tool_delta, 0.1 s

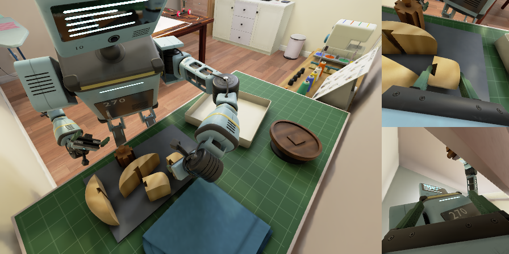R -437 583 517, 71 -69 -15, 70 66 29, 110. L -54 553 361, -44 73 52, 76 0 65, 59. Base. Camera 1416, 0 71 70, 100 1 0

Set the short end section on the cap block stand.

R500500500 L513508478505500495490
